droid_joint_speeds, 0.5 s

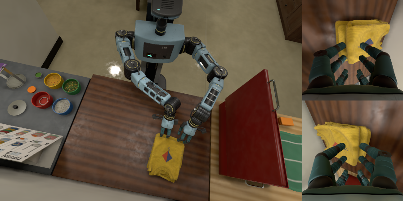R joints 100 -11 -92 39 77 -78 -115, 648 60 923, 46 -1 -89, -86 22 -45, 31, tips 19 -24 131, 19 24 131, -19 24 131, -19 -23 131. L joints 97 31 -87 65 -91 71 19, 674 161 923, 41 -22 -89, 87 -22 45, 32, tips 19 24 131, 19 -24 131, -19 -24 131, -19 25 131. Torso joints 555. Base. Camera 802 -108 1783, -38 9 -92, -2 99 10

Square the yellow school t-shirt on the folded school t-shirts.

[-0.08, 0.01, -0.06, 0.04, -0.09, 0.10, 0.05, 0.71, 0.000, 0.000, 0.000, 0.000, 0.000, 0.000, 0.000, 0.000, 0.000, 0.000, 0.000, 0.000, -0.08, 0.01, -0.02, 0.02, -0.07, -0.14, 0.01, 0.71, 0.000, 0.000, 0.000, 0.000, 0.000, 0.000, 0.000, 0.000, 0.000, 0.000, 0.000, 0.000, 0.000, 0.000, 0.000, 0.000]
